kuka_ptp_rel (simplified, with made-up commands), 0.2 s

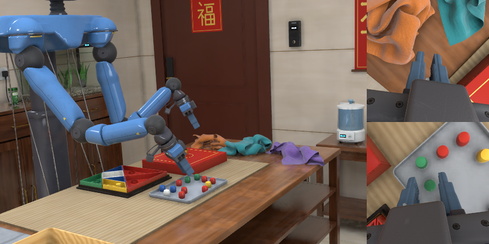R joints -11 33 69 23 -81 -48, 675 -15 881, 27 45 -85, 86 -51 0, 34. L joints 36 2 130 0 -106 -2, 413 454 952, 35 26 -90, 55 -83 -2, 13. Torso joints 663. Base. Camera 1698 -1468 1386, -57 80 -18, 82 57 -6

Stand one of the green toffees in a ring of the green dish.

R: PTP_REL {A1 -0.04, A2 -0.22, A3 -1.72, A4 0.12, A5 1.81, A6 -0.75}
L: PTP_REL {A1 0.05, A2 0.00, A3 -0.01, A4 0.03, A5 0.01, A6 -0.03}
